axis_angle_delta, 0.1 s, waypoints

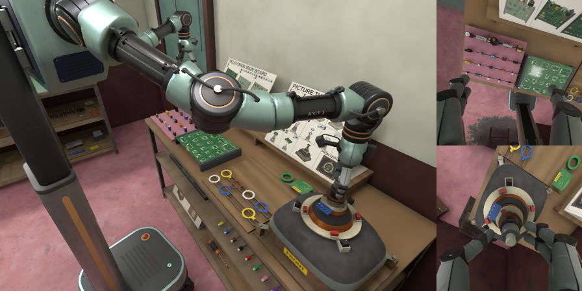R 417 -704 293, 1 0 -100, 94 34 1, 49, tips 0 -34 145, 12 33 146, -12 33 147. L 657 236 360, 0 0 -100, 0 -100 0, 126, tips 0 75 145, 12 -74 147, -12 -74 147. Base. Camera -139 -849 760, 56 61 -56, 72 -69 -4

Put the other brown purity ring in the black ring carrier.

right position: -0.2 1.1 2.4; rotation: 0.93 0.35 -0.08 0.2; gripper: 4.1; thumb: 0.0 0.6 -0.1; index: 0.0 -0.5 -0.1; middle: 0.0 -0.5 -0.1
left position: 0.0 0.1 0.0; rotation: -0.62 -0.78 0.00 0.1
base: 0.0 0.0 0.0
